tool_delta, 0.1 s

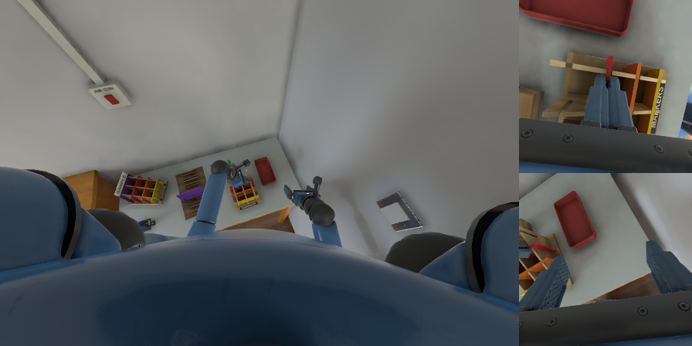R 168 721 274, -14 73 67, 99 16 4, 94. L -70 829 358, 40 90 15, 34 0 -94, 4. Base. Camera 924, 0 90 44, 100 0 0

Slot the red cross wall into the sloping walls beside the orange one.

R500500501 L498500507500500500496 B500500500
